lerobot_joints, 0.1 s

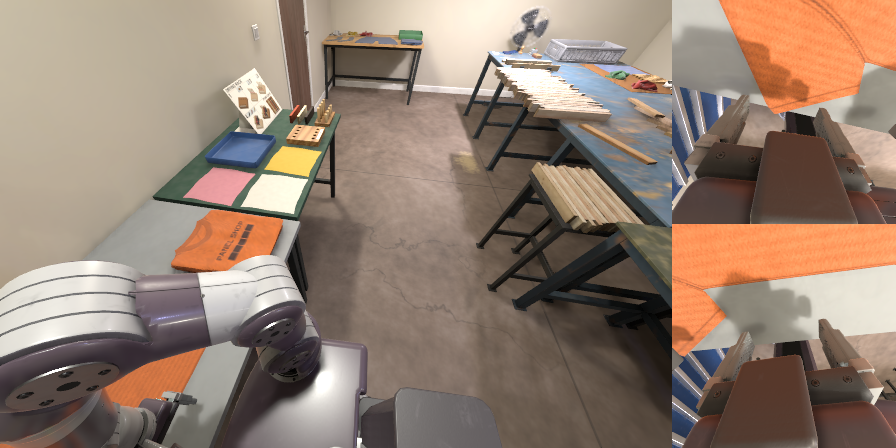R joints -37 1 40 113 0 26 37, 285 -20 868, 0 0 -100, 0 -100 0, 94. L joints 5 -4 37 129 0 19 -5, 281 208 868, 0 0 -100, 0 -100 0, 94. Torso joints 641. Base. Head -83 49. Camera -51 -78 1514, 8 -66 -75, -99 -12 0
{"right_j1.pos": -36.9, "right_j2.pos": 0.9, "right_j3.pos": 40.0, "right_j4.pos": 113.2, "right_j5.pos": 0.0, "right_j6.pos": 25.9, "right_j7.pos": 36.9, "right_grip.pos": 100, "left_j1.pos": 5.0, "left_j2.pos": -4.3, "left_j3.pos": 36.9, "left_j4.pos": 128.9, "left_j5.pos": -0.1, "left_j6.pos": 18.6, "left_j7.pos": -4.9, "left_grip.pos": 100, "t1.pos": 640.5, "forward.pos": 0.0, "left.pos": 0.0, "turn_left.pos": 0.0, "pan.pos": -83.2, "tilt.pos": 48.7}

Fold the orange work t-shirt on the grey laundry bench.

{"right_j1.pos": -37.0, "right_j2.pos": 1.0, "right_j3.pos": 40.0, "right_j4.pos": 113.1, "right_j5.pos": -0.1, "right_j6.pos": 26.0, "right_j7.pos": 37.1, "right_grip.pos": 100, "left_j1.pos": 5.1, "left_j2.pos": -4.2, "left_j3.pos": 36.9, "left_j4.pos": 128.8, "left_j5.pos": 0.1, "left_j6.pos": 18.5, "left_j7.pos": -5.2, "left_grip.pos": 100, "t1.pos": 640.5, "forward.pos": -6.4, "left.pos": -7.2, "turn_left.pos": -2.8, "pan.pos": -83.1, "tilt.pos": 48.7}
